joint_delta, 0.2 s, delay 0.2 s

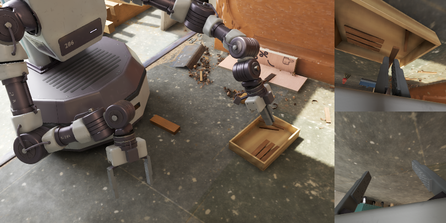R joints 20 22 -36 111 2 -110 46, 505 -215 103, 34 -34 -88, 31 92 -24, 104. L joints 60 31 -65 55 -47 -31 92, 713 288 66, 50 1 -87, -3 100 0, 9. Torso joints 16. Camera 980 -510 862, -52 54 -66, 77 63 -10

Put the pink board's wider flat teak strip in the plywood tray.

L481474488436553527461491
